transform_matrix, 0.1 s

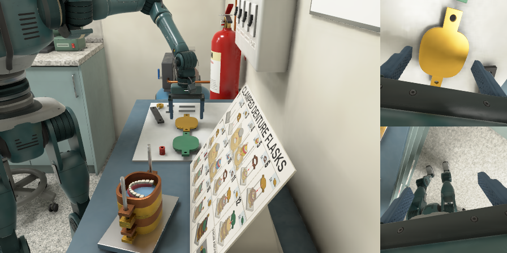R 378 -176 1225, 0 0 -100, 0 -100 0, 110. L 228 517 892, 1 -1 -100, -64 -77 0, 102. Base. Camera 1038 -150 1347, -69 58 -43, 65 76 0
right matrix: 1.000 0.000 0.000 0.378 0.000 -1.000 0.001 -0.176 0.000 -0.001 -1.000 1.225; gripper: 0.110
left matrix: 0.769 -0.639 0.009 0.228 -0.639 -0.769 -0.010 0.517 0.014 0.002 -1.000 0.892; gripper: 0.102
base: 0.000 0.000 0.000

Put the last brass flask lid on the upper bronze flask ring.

right matrix: 1.000 -0.001 -0.001 0.378 -0.001 -1.000 0.001 -0.176 -0.001 -0.001 -1.000 1.225
left matrix: 0.768 -0.640 0.010 0.228 -0.640 -0.768 -0.010 0.517 0.014 0.001 -1.000 0.875
